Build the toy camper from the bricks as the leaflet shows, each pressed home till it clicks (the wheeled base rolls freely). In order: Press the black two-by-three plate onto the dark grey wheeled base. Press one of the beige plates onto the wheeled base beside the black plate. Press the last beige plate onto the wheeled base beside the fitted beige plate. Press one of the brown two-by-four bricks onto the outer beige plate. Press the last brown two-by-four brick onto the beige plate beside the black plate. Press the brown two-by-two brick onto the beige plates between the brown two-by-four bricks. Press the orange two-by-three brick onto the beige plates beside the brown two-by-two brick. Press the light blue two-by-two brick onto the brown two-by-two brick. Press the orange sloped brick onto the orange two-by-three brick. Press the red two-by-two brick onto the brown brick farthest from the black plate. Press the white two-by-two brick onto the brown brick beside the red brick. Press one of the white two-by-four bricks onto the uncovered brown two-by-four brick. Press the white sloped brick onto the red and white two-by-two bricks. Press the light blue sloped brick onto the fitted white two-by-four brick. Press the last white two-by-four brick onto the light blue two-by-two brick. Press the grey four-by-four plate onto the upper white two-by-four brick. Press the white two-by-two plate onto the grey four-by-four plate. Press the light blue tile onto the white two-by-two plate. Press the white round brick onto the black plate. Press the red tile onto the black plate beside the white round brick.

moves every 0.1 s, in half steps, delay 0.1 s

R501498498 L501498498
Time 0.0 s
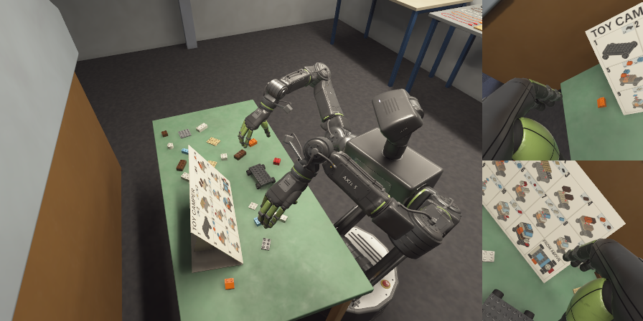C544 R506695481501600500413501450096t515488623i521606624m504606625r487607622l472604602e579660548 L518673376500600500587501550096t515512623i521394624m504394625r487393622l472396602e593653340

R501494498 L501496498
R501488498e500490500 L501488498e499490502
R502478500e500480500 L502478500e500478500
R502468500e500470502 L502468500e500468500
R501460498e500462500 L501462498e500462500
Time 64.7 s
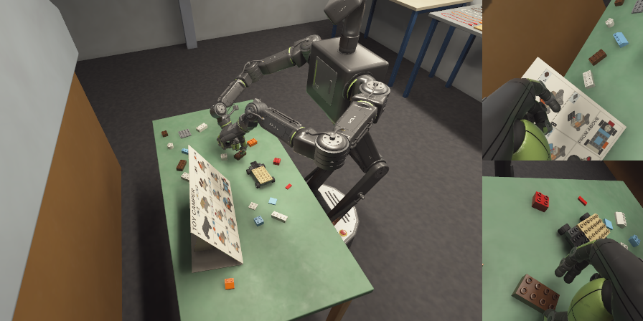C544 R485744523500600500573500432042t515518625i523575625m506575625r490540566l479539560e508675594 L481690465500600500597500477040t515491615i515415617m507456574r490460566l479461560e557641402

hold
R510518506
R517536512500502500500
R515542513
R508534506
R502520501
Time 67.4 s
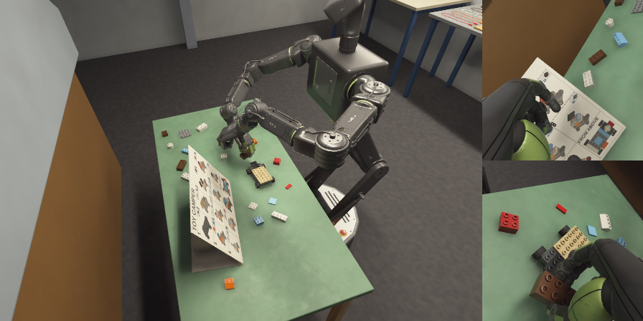C544 R499737504500600500561501421025t515527624i523567625m507567626r490541558l478540552e507675590 L481690465500600500597500477040t515491615i515415617m507456574r490460566l479461560e557640402

R564472392498526500500e485502438
R563472394498526500500e485498432
R555484406498522500500t504533486r500502499l500501499
R544504427498516500500
R530528456498512500500
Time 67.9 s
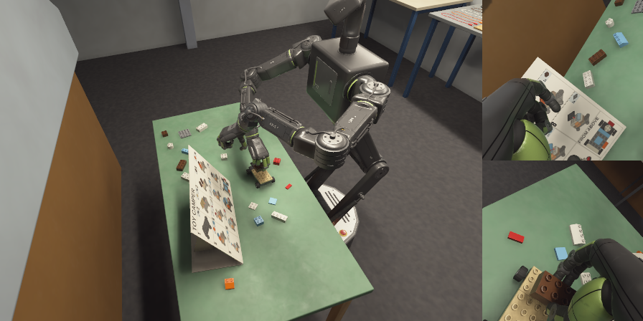C544 R515734476500600500542500409025t515527624i523567625m507567626r490543556l478542551e504676573 L481690465500600500597500477040t515491615i515415617m507456574r490460566l479461560e557640402

R516542480
R505536495
R500516502500500500500
hold
hold
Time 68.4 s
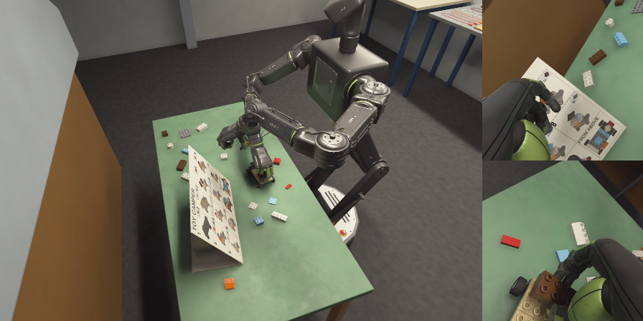C544 R516740475500600500541500409025t515527624i523567625m507567626r490543555l478542551e507680570 L481690465500600500597500477040t515491615i515415617m507456574r490460566l479461560e557640402

R503504503498500499500
R503510503496500499500
R501510504496500499500
R500506502
R500504502
R502504501
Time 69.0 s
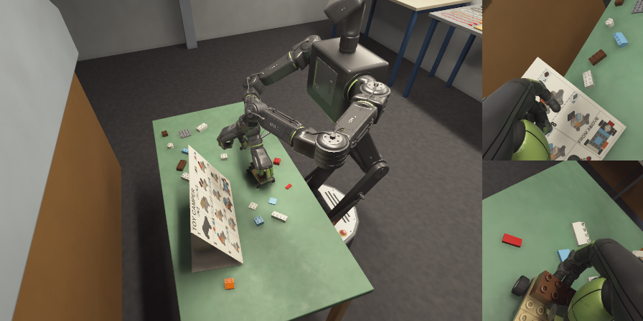C544 R516743475501600498541498409025t515527624i523567625m507567626r490543555l478542551e508682571 L481690465500600500597500477040t515491615i515415617m507456574r490460566l479461560e557640402

hold
hold
Rt505533487m499482492
hold
hold
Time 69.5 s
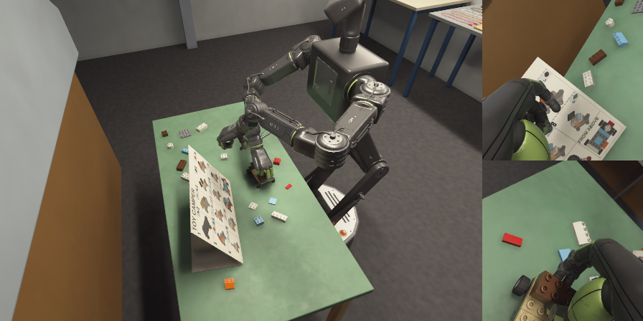C544 R516743475501600498541498409025t516527624i523567625m507567625r490543555l478542551e508682571 L481690465500600500597500477040t515491615i515415617m507456574r490460566l479461560e557640402

hold
hold
R502512501
R502522501
R501530506
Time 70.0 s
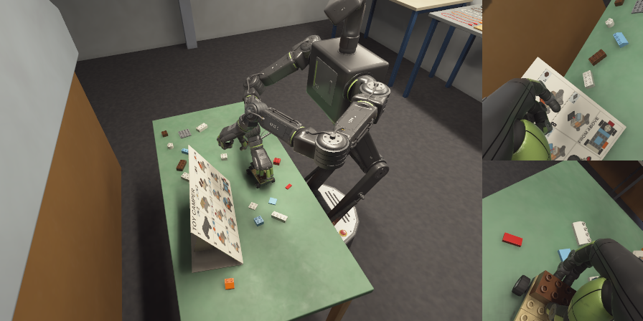C544 R517744474501600497541497409025t516527624i523567625m507567625r490543555l478542551e508683570 L481690465499600500597500477040t515491615i515415617m507456574r490460566l479461560e557640402

R499536506t503534487m499483494
R499532506
R500530510
R498518511
R498506511
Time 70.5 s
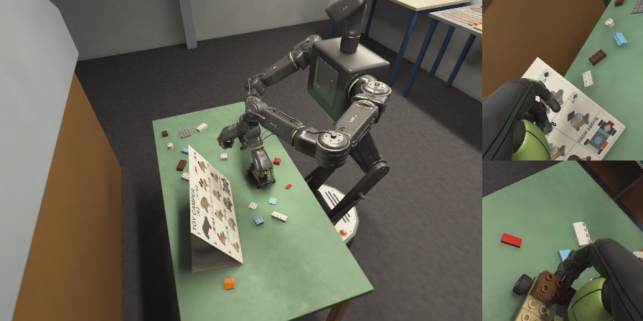C544 R517744474500600497541497409025t516527624i523567625m507567625r490543555l478542551e508683570 L481690465499600500597500477040t515491615i515415617m507456574r490460566l479461560e557640403

R500504508
hold
L502496501500500500500
hold
Rt502526491i499487496m499487495 L502492501
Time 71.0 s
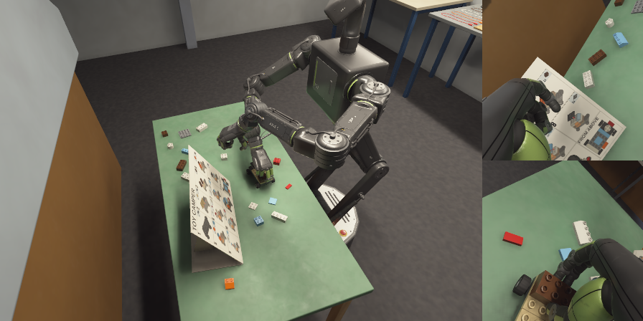C544 R516744475501600497541497409025t516526624i523567625m507567625r490543555l478542551e508683571 L481690465500600500597500477040t515491615i515415617m507456574r490460566l479461560e557640402

R502504501t501509498i500496499m500495499 L502460501
Rt500499500i500501500m500501500 L502428501
R501502504t500497500i499503500m500503500 L500418502
R501500504t500496500i499505500m500505500 L500428502
Rt500492500i500509500m500508500r500498504l501498503 L502456501
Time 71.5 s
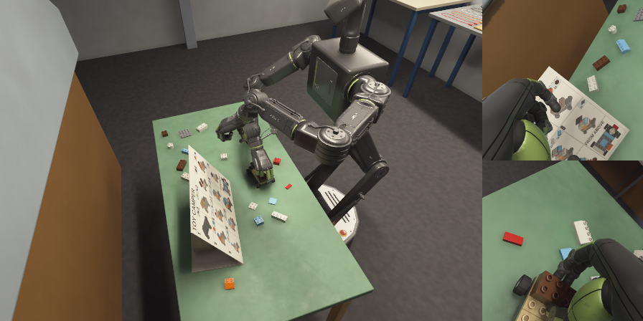C544 R517744475501600498541498409032t515523624i523570625m507570626r490543555l478542551e508683571 L481675465500600500597500477040t515491615i515415617m507456574r490460566l479461560e557633403

R502492501500502500500t500492500i500505500m500505500l501497505 L503484503
R502470501500504500500r500498507l500499503
R500444500500510500500t500499500i500499500r500499504l501498503e483472508
R502428500500532502500t500502500r500500504l501498503e483470514
R502426501502552501500r500500502l501499503
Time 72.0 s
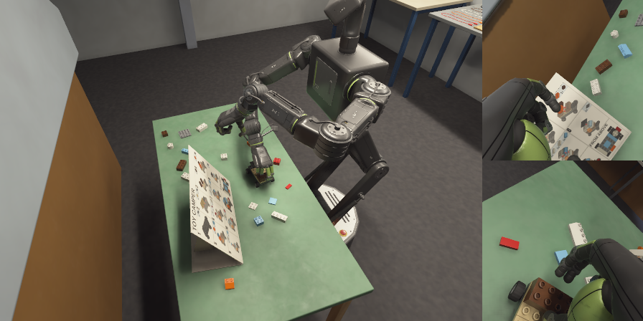C544 R516735475500600498530499404043t515517624i523575625m507575626r490541563l479538557e506679573 L481673465500600500597500477040t515491615i515415617m507456574r490460566l479461560e557632403

R502440501502550500500r500500502
R502458501502538500500r500500502
R502478501502522500500l500500501
hold
Rl500501501
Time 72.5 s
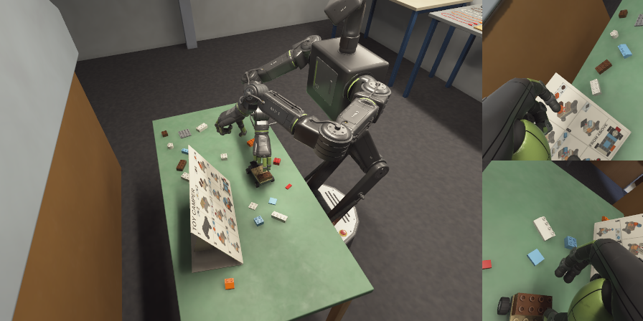C544 R516725475500600500501500400042t515518624i523575625m507575626r490541566l479538559e505678574 L481673465500600500597500477040t515491615i515415617m507456574r490460566l479461560e557632403

hold
R502498501r500499500
hold
hold
L501498504
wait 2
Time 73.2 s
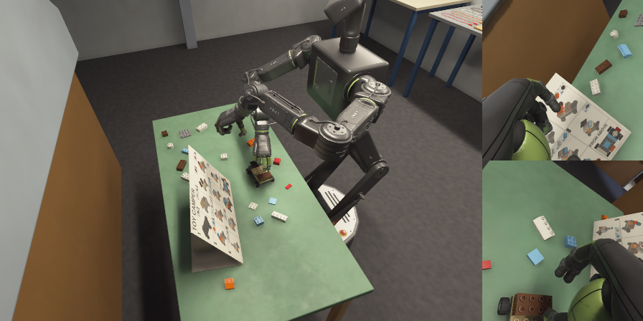C544 R516725475500600500501500400042t515518624i523575625m507575626r490540566l479539559e505678574 L481673465500600500597500477040t515491615i515415617m507456574r490460566l479461560e556632403

hold
L502496501 B502497502
B508489507
B516478514
B524467520
B530459525
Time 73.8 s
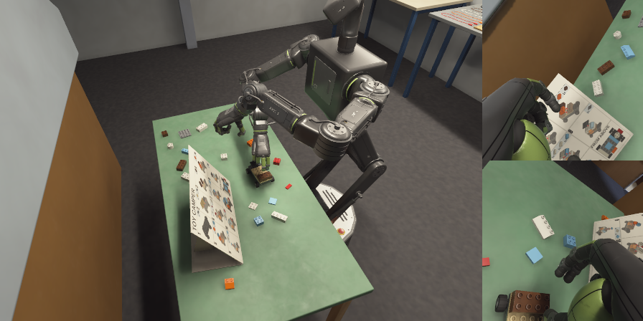C544 R513725477499600501504501400042t515518624i523575625m507575626r490540566l479539559e495677578 L478672466499600500598501480040t515491615i515415617m507456574r490460566l479461560e552632409

B534454529
B535452530
B534454530
B531459527
B526465522
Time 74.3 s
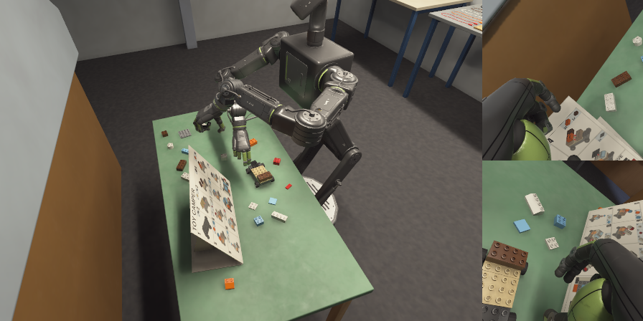C544 R489725487500600500516500401042t515518624i523575625m507575626r490540566l479539559e464678583 L456673472500600500600500491040t515491615i515415617m507456574r490460566l479461560e540632421

B519474516
B510485509
hold
hold
hold
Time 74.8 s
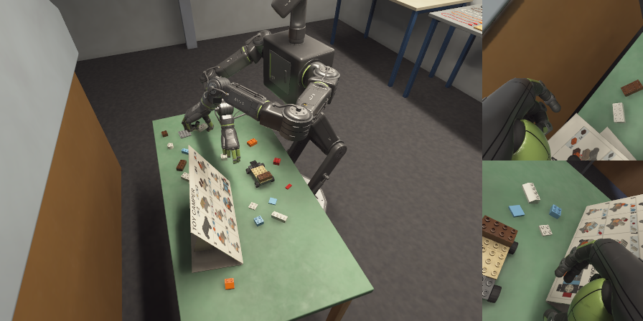C544 R484725489500600500519500402042t515518624i523575625m507575626r490540566l479539559e455678584 L451672473500600500600500494040t515491615i515415617m507456574r490460566l479461560e536632425

hold
hold
hold
hold
hold
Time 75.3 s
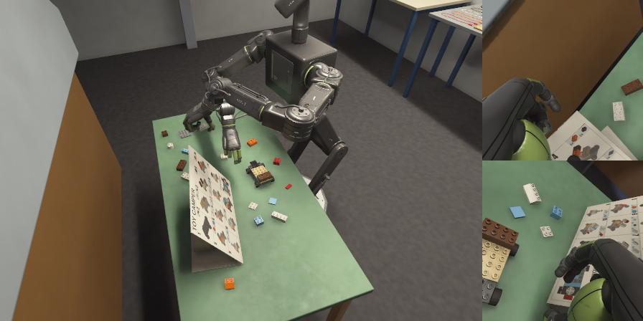C544 R483725489500600500519500402042t515518624i523575625m507575626r490540566l479539559e455678584 L450673473500600500600500494040t515491615i515415617m507456574r490460566l479461560e536632425

hold
hold
R493504529500518500500
R481512556500540500500
R469518577498560500500
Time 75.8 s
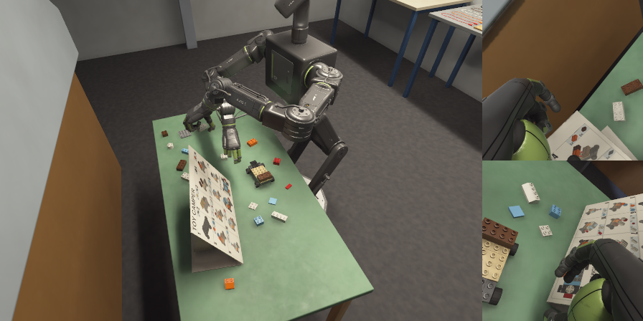C544 R482727494500600501504501400042t515518624i523575625m507575626r490540566l479539559e456680591 L451673473500600500600500495040t515491615i515415617m507456574r490460566l479461560e536632425

R457522587498572500500
R446524583498576500500
R435524571500578500500
R423524554500578500500
R411524540500578500500e517518510
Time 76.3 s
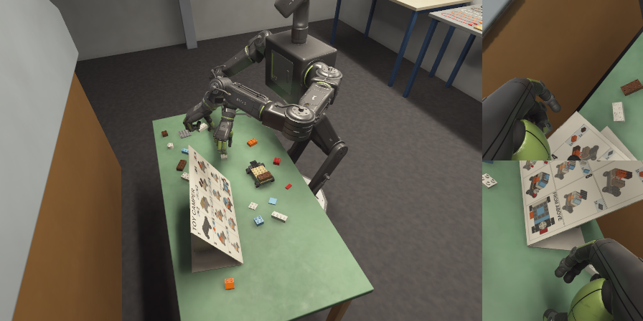C544 R468732513501600500444500417042t515518624i523575625m507575626r490540566l479539559e464688609 L451673473500600500600500495040t515491615i515415617m507456574r490460566l479461560e536632425

R400526529500578502500e511516487
R391524516500578502500e508518465
R383522502500578500500e503518444
R380522490500574500500e498512424
R380520480500568502500e494504409
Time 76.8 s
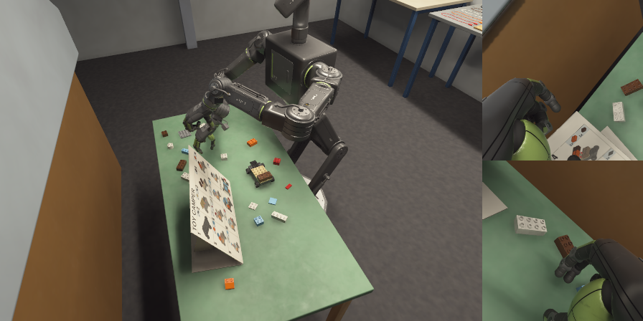C544 R439740518501600499403501476042t515518624i523575625m507575626r490540566l479539559e466693599 L451673473500600500600500495040t515491615i515415617m507456574r490460566l479461560e536632425

R385516475500562502500e492494399
R410512477500548500500
R438506482500532502500
R469500489500516502500
hold
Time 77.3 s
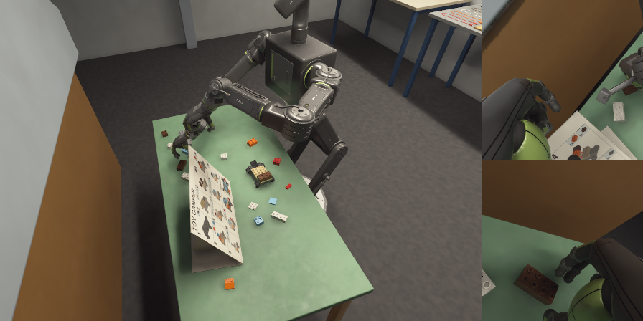C544 R414744512500600500402500521042t515518624i523575625m507575626r490540566l479539559e464690580 L451673473500600500600500494040t515491615i515415617m507456574r490460566l479461560e536632425

hold
hold
R494520491
R488538484
R493542487
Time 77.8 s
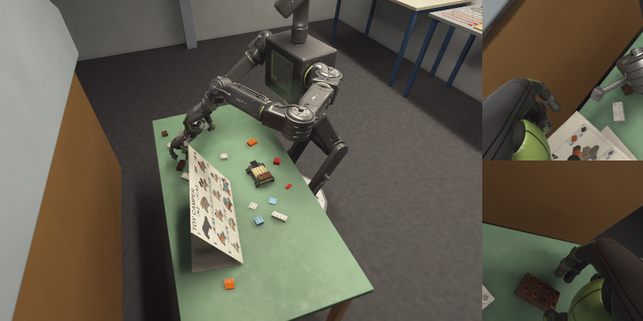C544 R413749510500600500402500521042t515518624i523575625m507575626r490540566l479539559e465691577 L451673473500600500600500495040t515491615i515415617m507456574r490460566l479461560e536632425

R497536495
R500522500
hold
hold
hold
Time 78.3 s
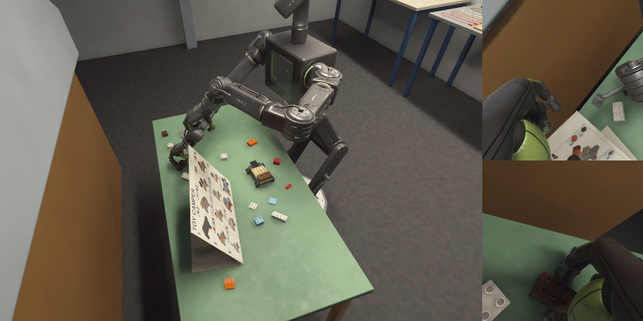C544 R412754509500600500402500521042t515518624i523575625m507575626r490540566l479539559e467692574 L451673473500600500600500494040t515491615i515415617m507456574r490460566l479461560e536632425

Rt500504500i500495500m500494500
hold
Rt500504500i500495500m500494500
Rt500503500i500495500m500494500
Rt500503500i500495500m500494500
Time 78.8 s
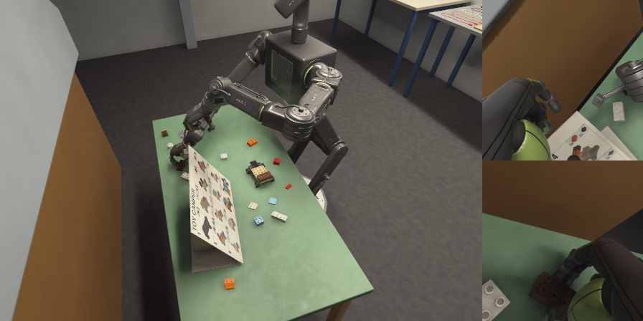C544 R412754509500600500402500521031t515522624i523568625m507568626r490540566l479539559e467692574 L451673473500600500600500495040t515491615i515415617m507456574r490460566l479461560e536632425

Rt499500500i500495500m500494499
Rt500501500i500499500m500498499
Rt501514497i500495498m499494497r500501499l500500499
Rt502528492i499490496m499489495r500500497l500500497
Rt503535488i498485495m499485493
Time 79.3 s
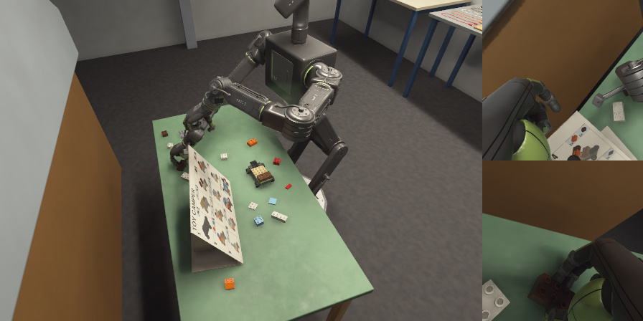C544 R412754509500600500402500521027t515523624i524565625m506565625r490540565l479539558e467692574 L451673473500600500600500495040t515491615i515415617m507456574r490460566l479461560e536632425

R503494503t503533488m499484493r500500497l501500497
R509474504500498500500t503533488i498484495m499483493r500500497
R522454507500492500500r500500497l501501498
R558458519500474500500r500500497l500500498e491504566
R594474531500456500500e498512595
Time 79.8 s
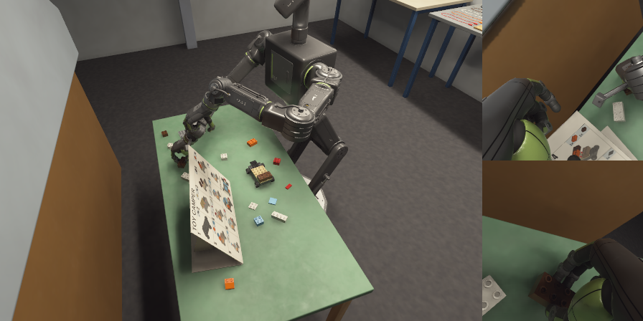C544 R421746512500600500400500507026t515524624i524565625m506565625r491540560l479540554e465692582 L451673473500600500600500494040t515491615i515415617m507456574r490460566l479461560e536632425

R615484534500446500500r500501497l500500498e506514599
R625488529500440500500e508508593
R629488522502434500500e507498581
R629486516501432498500r499501499l500501499e506492566
R629484506501428498500e502488551
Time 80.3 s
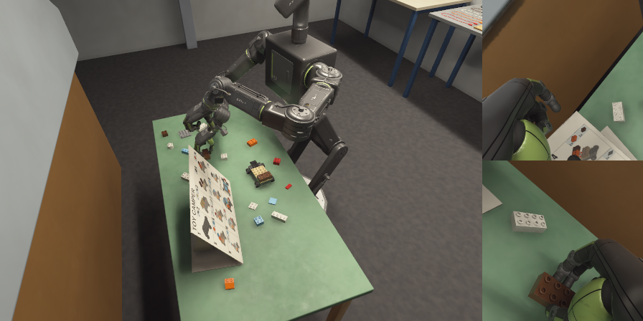C544 R454742518499600500413499450026t515524624i524565625m506565625r490541557l479541552e467693606 L451673473500600500600500495040t515491615i515415617m507456574r490460566l479461560e536632425

R629484497501424498500e498486535
R626484486501422498500r500501499l500501499e493486514
R621484474500420500500e486488493
R614482462500420500500e480488468
R606482452501420498500e475486446
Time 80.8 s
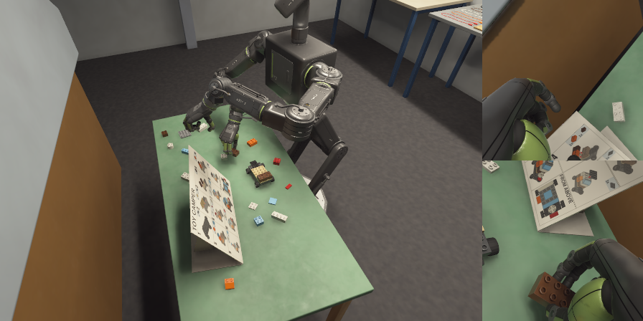C544 R487738512499600500469500405026t515524624i524565625m506565625r490542556l478542551e465690608 L451673473500600500600500495040t515491615i515415617m507456574r490460566l479461560e536632425

R598482437501420498500e471480423
R591482426500420500500e470472402
R580484421500424500500
R567492422500432498500
R544512444500454498500
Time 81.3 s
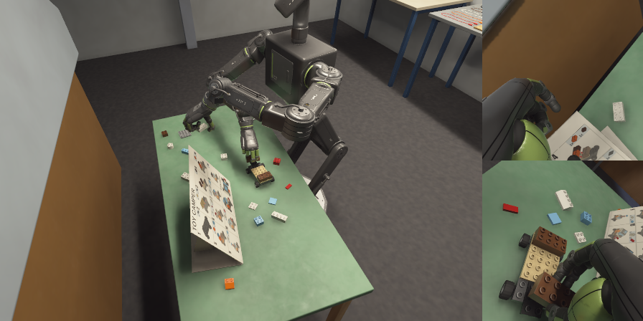C544 R508735493500600501535501406026t515524624i524565625m506565625r490542556l478542551e459683582 L451673473500600500600500495040t515491615i515415617m507456574r490460566l479461560e536632425

R520530472498478500500
R506524492498492500500
hold
hold
hold
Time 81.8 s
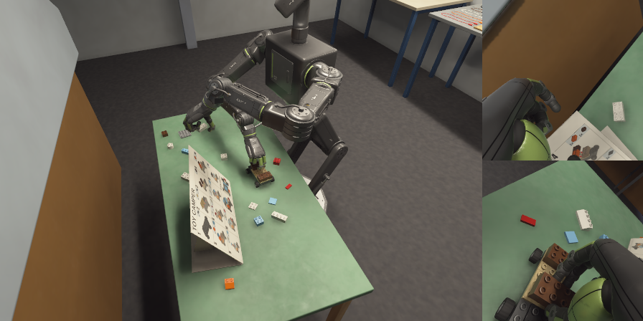C544 R509739491500600500541500409026t515524624i524565625m506565625r490542556l478542551e460684577 L451673473500600500600500494040t515491615i515415617m507456574r490460566l479461560e536632425

R500508500500498498500
R502516500499496496500
R502514500
R502508501500498500500
R502504501
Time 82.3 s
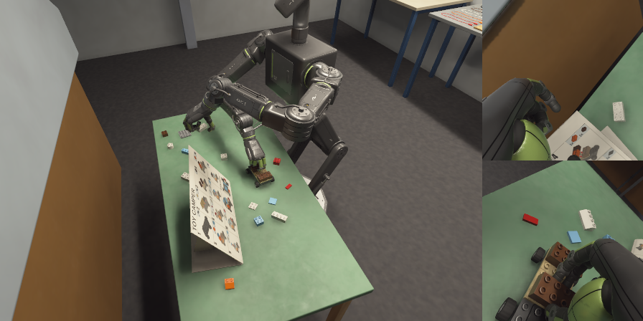C544 R510743490501600500543500410026t515524624i524565625m506565625r490542556l478542551e461685577 L451673473500600500600500495040t515491615i515415617m507456574r490460566l479461560e536632425

R502502501
R500502502
hold
hold
hold
R501512504
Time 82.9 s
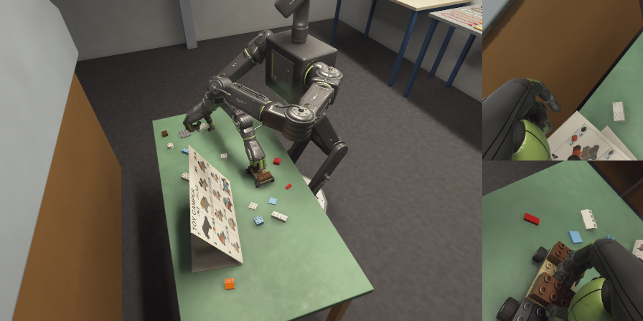C544 R510743490501600500543499410026t515524624i524565625m506565625r490542556l478542551e461685577 L451673473500600500600500495040t515491615i515415617m507456574r490460566l479461560e536632425

R501524504
R499532504
R498538507
R498534509
R497530511
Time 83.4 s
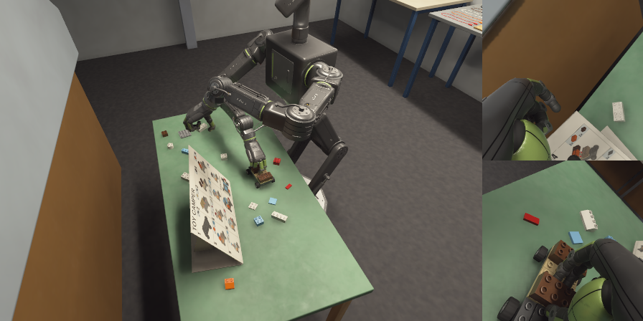C544 R510744489502600498543498410025t515524624i524565625m506564625r490542556l478542551e462686577 L451672473500600500600500495040t515491615i515415617m507456574r490460566l479461560e536632425

R497518511
R496506509
R499504506
hold
hold
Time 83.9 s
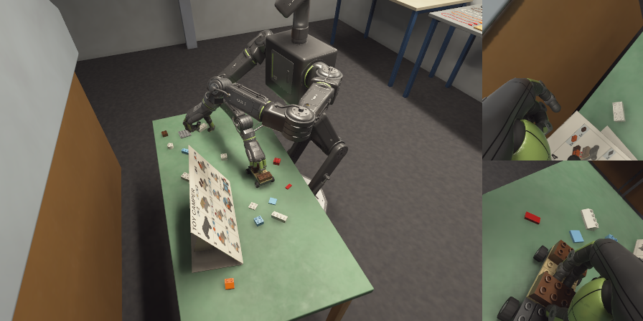C544 R510744490501600500543499410025t515524624i524565625m506564625r490542556l478542551e461685577 L451673473500600500600500494040t515491615i515415617m507456574r490460566l479461560e536632425

hold
hold
hold
R499504504t502524493i498489497m500488496r500501500
Rt500507499i500497499m500496499r500501500
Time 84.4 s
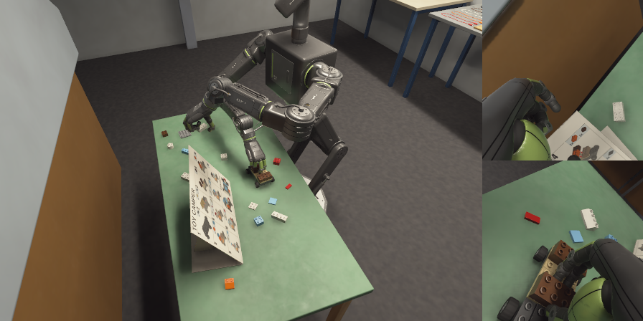C544 R510744490501600499543499410026t515524624i524565625m507564625r490543556l478542551e461685577 L451673473500600500600500495040t515491615i515415617m507456574r490460566l479461560e536632425

R499502504t500499500i500501500m500501500r500499500
Rt500497500i500503500m499503500r500499500
R501500504t500496500i500505500m500507500
R500494502t500494500i500509500m500511500r500499502l500499501
R500470502t500497500i500507500m500508500r500499506l501498506
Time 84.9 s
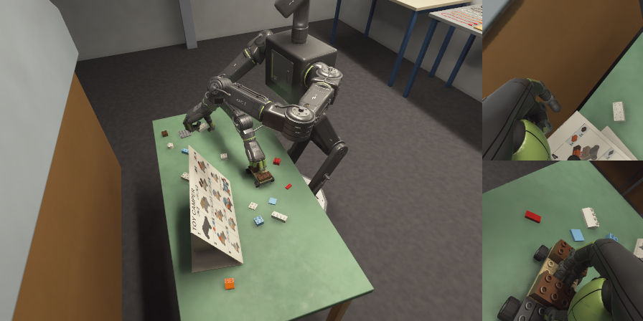C544 R509743490501600500543500410041t515517624i524573625m506574625r490541557l478541552e461685577 L451673473500600500600500494040t515491615i515415617m507456574r490460566l479461560e536632425

R496448507500502500500m500503500r500499505l500498504
R474444521500510500500t500501500e475470523
R451452535500518500500r500500502l501499503e473470548
R426474553500526500500l501499503e478478577
R409496565500532500500r500500502e487486598
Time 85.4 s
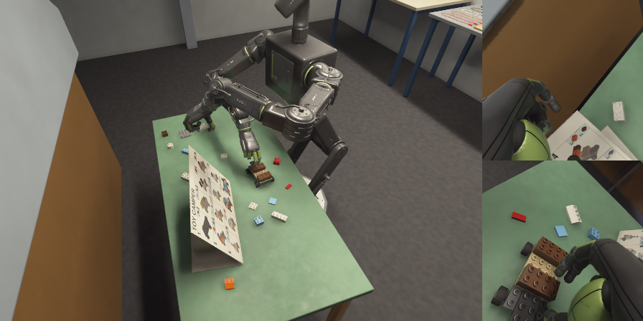C544 R496733499501600500528500404042t515518624i524575625m506575625r490541563l479539558e456679588 L451673473500600500600500495040t515491615i515415617m507456574r490460566l479461560e536632425

R402508569500534500500r500500502l500500502e494486602
R402508569500534500500r500500502e501484598
R402508569500534500500r500500502e506480591
R404508569500534500500e510478584
R403508567500536502500e512476575
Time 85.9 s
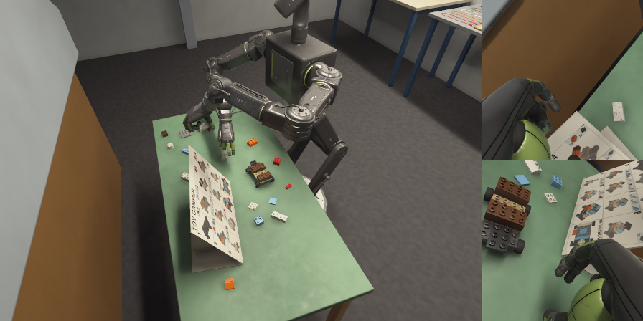C544 R472735516502600499499499400042t515518624i524575625m506575625r490540566l479539559e456674614 L451673473500600500600500495040t515491615i515415617m507456574r490460566l479461560e536632425

R401508567500536502500
R401508567500534500500
R401508567500534500500
R401508567500536502500
R402506569500536502500
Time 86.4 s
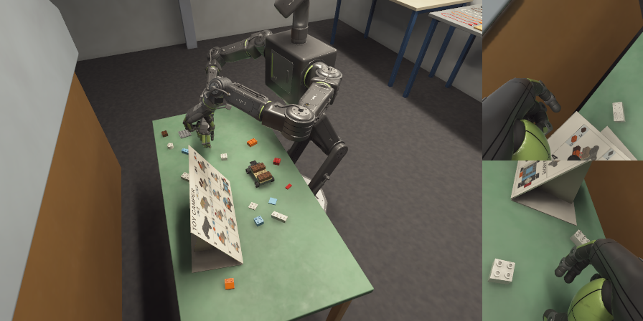C544 R444738534501600499466500406042t515518624i524575625m506575625r490540566l479539559e461668630 L451673473500600500600500495040t515491615i515415617m507456574r490460566l479461560e536632425

R403506567500534500500
R403506567500534500500
R403508567500536502500
R401508567500536502500e499488506
R403506567500534500500
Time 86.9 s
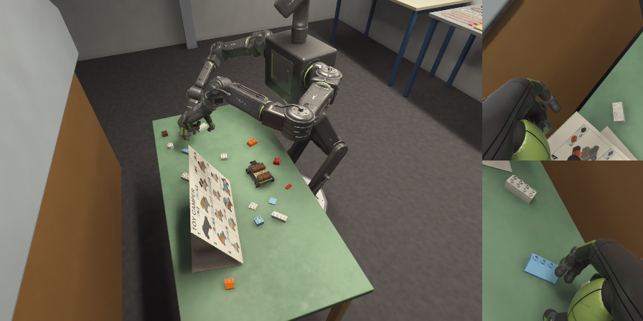C544 R413741555501600499434500425042t515518624i524575625m506575625r490540566l479539559e463665636 L450673473500600500600500495040t515491615i515415617m507456574r490460566l479461560e536632425

R401504567500534502500
R403506567500536502500
R405506564500536502500
R405506564500534502500
R409506559500532500500
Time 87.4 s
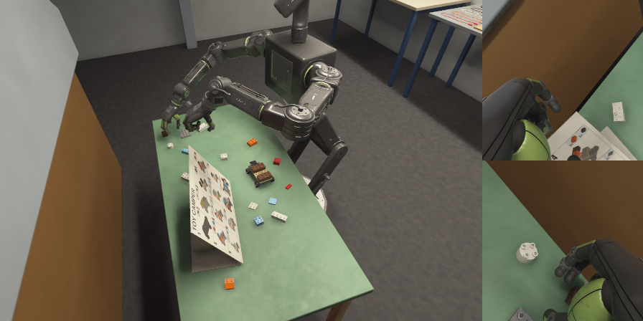C544 R386744573500600499413500450042t515518624i524575625m506575625r490540566l479539559e461665632 L450673473500600500600500494040t515491615i515415617m507456574r490460566l479461560e536632425

R429504548502526500500
R450500533502518501500
R477498516
R495496503500502502500
hold
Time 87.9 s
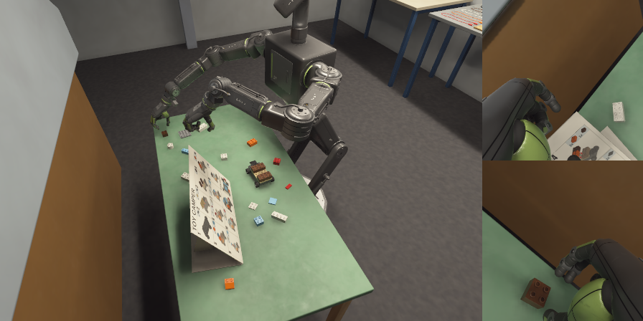C544 R377744579501600500408500460042t515518624i524575625m506575625r490540566l479539559e458667627 L450673473500600500600500495040t515491615i515415617m507456574r490460566l479461560e536632425

hold
R504498499
hold
R504498499
R505498497
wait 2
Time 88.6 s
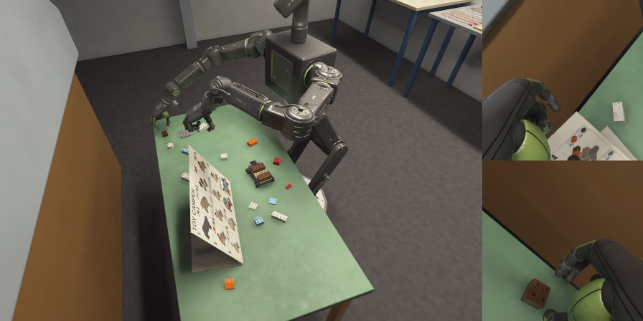C544 R377745579500600500408500460042t515518624i524575625m506575625r490540566l479539559e458667627 L450673473500600500600500495040t515491615i515415617m507456574r490460566l479461560e536632425

hold
R505516488
R507536480
R508542484e493518473
R504534491
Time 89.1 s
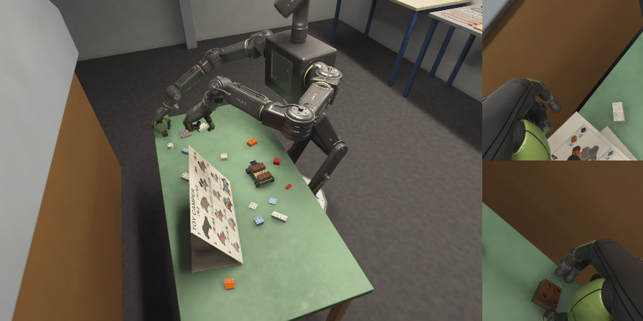C544 R378751576501600500408500460042t515518624i524575625m506575625r490540566l479539559e458670623 L450673473500600500600500495040t515491615i515415617m507456574r490460566l479461560e536632425

R501518498
hold
R504496499
hold
hold
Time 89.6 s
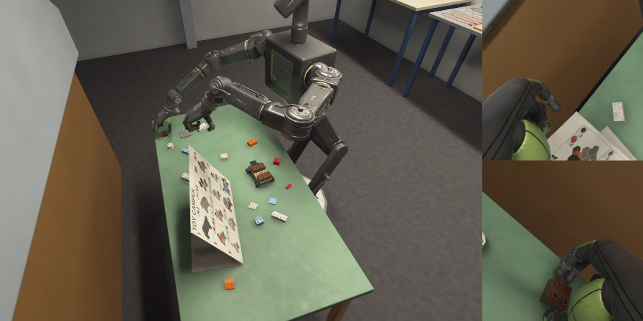C544 R378754576500600500408500460042t515518624i524575625m506575625r490540566l479539559e458671622 L450673473500600500600500495040t515491615i515415617m507456574r490460566l479461560e536632425

R502496500
hold
Rt500505500i500496500m500495500
hold
Rt500505500i500496500m500495500
Rt500504500i500496500m500495500
Rt500504500i500496500m500495500
